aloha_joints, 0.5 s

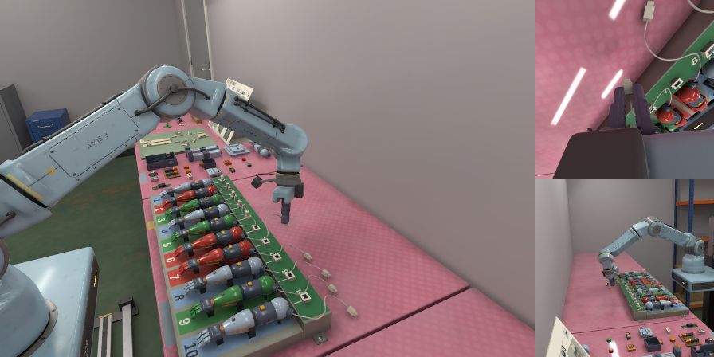R joints -26 61 -21 68 -15 79 25, 652 126 40, -18 -26 -95, -58 -75 31, 11. Torso joints 512. Base. Camera 352 -501 492, 34 84 -44, 92 -39 -3
[-0.455, 1.067, -0.372, 1.186, -0.265, 1.377, 0.432, 0.15, 0.512, 0.000, 0.000, 0.000]

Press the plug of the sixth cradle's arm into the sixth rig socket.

[-0.337, 1.081, -0.227, 1.079, -0.354, 1.681, 0.025, 0.00, 0.512, 0.000, 0.000, 0.000]
